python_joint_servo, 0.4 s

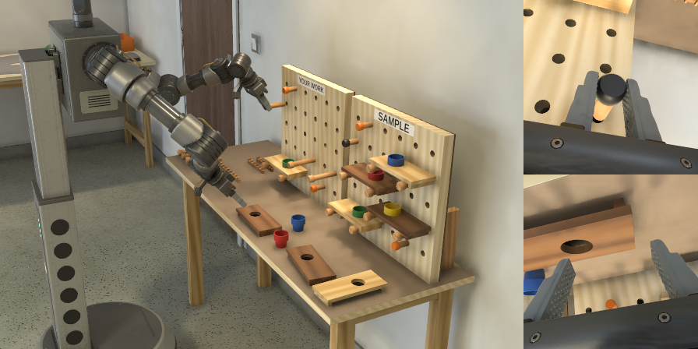R joints 48 40 -104 104 3 -63 98, 498 -218 74, 64 1 -77, -1 100 0, 76. L joints 51 -8 -27 70 -21 -90 51, 722 34 325, 54 3 -84, -4 100 0, 25. Torso joints 880. Base. Camera -312 -2285 1076, 37 85 -38, 92 -40 -1
right.servo_j([0.838, 0.691, -1.818, 1.815, 0.046, -1.105, 1.708])
right.gripper.move(0.076)
left.servo_j([0.885, -0.138, -0.468, 1.223, -0.367, -1.576, 0.888])
left.gripper.move(0.025)
torso.move(0.880)
base.move(0.000, 0.000, 0.000)

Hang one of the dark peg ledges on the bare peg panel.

right.servo_j([0.838, 0.690, -1.817, 1.814, 0.045, -1.105, 1.708])
left.servo_j([0.890, -0.143, -0.457, 1.213, -0.367, -1.572, 0.883])
left.gripper.move(0.001)
